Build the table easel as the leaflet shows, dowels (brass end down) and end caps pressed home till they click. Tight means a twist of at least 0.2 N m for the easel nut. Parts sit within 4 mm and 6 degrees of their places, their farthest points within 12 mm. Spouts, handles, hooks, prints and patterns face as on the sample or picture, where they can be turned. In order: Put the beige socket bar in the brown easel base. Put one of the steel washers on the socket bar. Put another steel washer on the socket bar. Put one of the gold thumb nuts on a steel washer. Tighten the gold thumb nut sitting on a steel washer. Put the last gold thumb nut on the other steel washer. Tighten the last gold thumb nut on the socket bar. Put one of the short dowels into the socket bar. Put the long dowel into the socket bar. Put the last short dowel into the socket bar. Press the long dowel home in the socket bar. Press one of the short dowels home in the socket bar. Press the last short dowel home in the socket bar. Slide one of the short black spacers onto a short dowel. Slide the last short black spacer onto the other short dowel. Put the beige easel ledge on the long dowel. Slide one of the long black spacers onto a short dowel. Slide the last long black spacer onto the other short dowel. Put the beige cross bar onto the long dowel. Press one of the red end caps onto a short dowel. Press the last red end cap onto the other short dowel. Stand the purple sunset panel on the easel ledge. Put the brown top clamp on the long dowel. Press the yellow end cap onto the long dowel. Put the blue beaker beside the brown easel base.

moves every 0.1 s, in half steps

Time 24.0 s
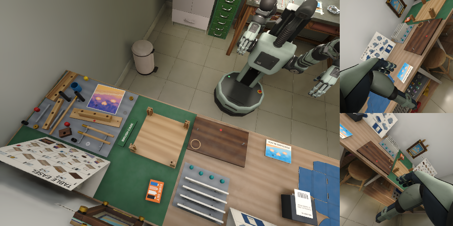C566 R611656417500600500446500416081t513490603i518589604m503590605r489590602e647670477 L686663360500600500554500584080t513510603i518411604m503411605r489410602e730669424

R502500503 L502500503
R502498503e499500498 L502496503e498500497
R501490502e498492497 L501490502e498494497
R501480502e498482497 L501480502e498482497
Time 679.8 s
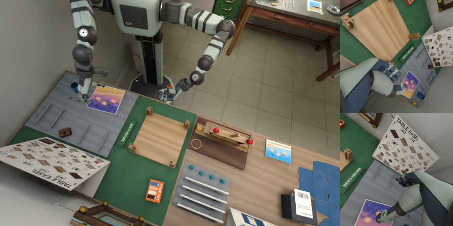C566 R423667349520597515441524423081t512489602i518589604m503590606r489590602e418593431 L497680358400504506498407536020t513477605i518444605m503445605r490444602e578637426

Lt536477491i502466497m499471504r499490502
Lt542461478i504447486m500446495r498465499
Rt501500500 Lt527451466i504447476m500439482r496444486
Lt500453464i502470483m501454478r497446478
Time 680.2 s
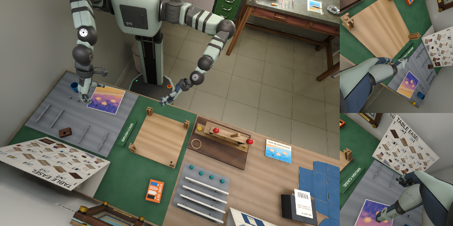C566 R423667349520597515441524423081t513490603i518589604m503590606r489590602e418593431 L497680358400504506498407536035t559436581i522389591m503387599r487401599e578637426

Rt500499500 Lt491470475i501488490r498466480
Lt492486488i500496496m500496496r500491493
Lt497500500i496510508m500512509r500503503
Lt497513508i492536521m499546517r501531516
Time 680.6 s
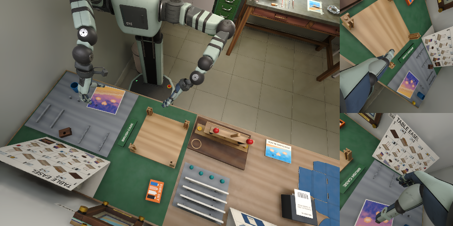C566 R423667349520597515441524423081t513489603i518589604m503590606r489590602e418593431 L497680358400504506498407536019t549416565i520387589m504381595r486384588e578637426

Lt489526511i493564521m500578497r504569506
Lt479536506i496565511m502574469r505577477
Lt475536497i499542501m503546457r505555456
Lt480526495
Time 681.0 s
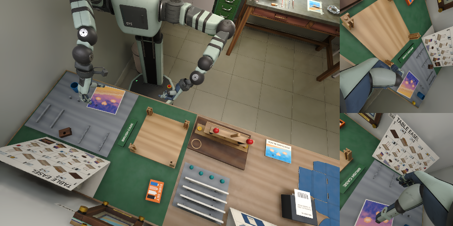C566 R423667349520597515441524423081t513489603i518589604m503590606r489590602e418593431 L497680358400504506498407536000t527452571i514454606m505462569r491465566e578637426

Lt488513497i500505499
Lt494506498i501503499r500501495
R497504504t500502501i499498501m500497500r500497500 L497498504498500500500t498501498r500500498
R493516507502496500500t500506501i499494501m500494499r500493500 L491500506494504499500t499501499i500502499
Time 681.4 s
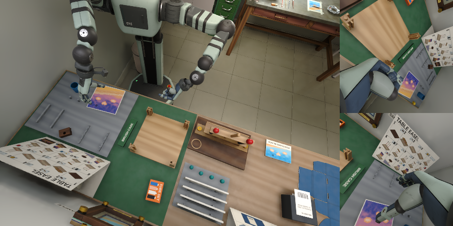C566 R423668349520597515441524423081t513490603i518588605m503589606r489588602e418593431 L496680358400505506498407537000t519462568i515459605m505463563r492466556e578637426

R485534511504492499500t500509501i500491501m500491499r500490500 L481506512488508500500t499501499i500501500
R474558515506488499500t500511501i500490501m500489500r500489500 L470512518482514498500i500502499
R468580518509484498500t500511500i500490500m500489500r500489500 L463516523474518499500
R465590519509480498500t500511500i500489500m500489500r500489500 L456518524470522498500i500501500
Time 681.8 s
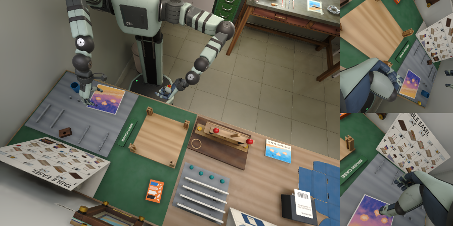C566 R418682352519596522449529419060t513503605i518575606m503576605r489575602e413596428 L490683362402507516502414550000t518462568i515461604m505463563r492466556e577638425

R465592521509480498500t500511500i500490500m500489500r500489500 L456520526470522498500i500501500
R465592521509480498500t500512500i500490500m500488500r500489500 L456518526470522498500
R467592522509480498500t500512500i500490500m500488500r500489500 L455518528470522498500i500499500
R465592521510480500500t500501500i500499500m500499500r500495500 L455518528470522498500i500499500
